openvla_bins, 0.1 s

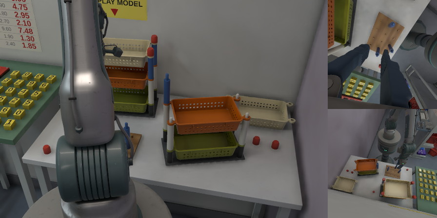R -209 -58 1122, 0 81 59, -3 59 -81, 33. Base. Camera 849, 1 -81 -59

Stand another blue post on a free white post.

115 137 134 128 128 128 95 128 128 128
